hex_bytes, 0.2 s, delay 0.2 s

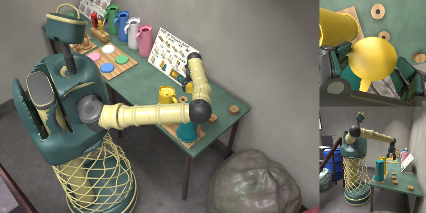R 184 1385 1386, 0 100 1, 99 -1 17, 95. Base. Camera 1665, -1 75 66, 100 1 0

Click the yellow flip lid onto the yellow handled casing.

9596277748157F95EC3D7800800800
